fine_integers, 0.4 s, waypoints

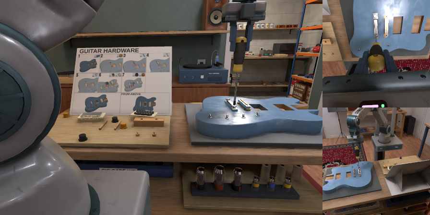R 533 -350 1121, 0 -1 -100, 5 -100 1, 31. Camera -96 -152 1134, 95 7 -31, 7 -100 -2
53294,-35035,112107,31339,854,-42,3111

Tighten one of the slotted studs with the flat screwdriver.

53246,-35050,112300,31361,839,-59,2173
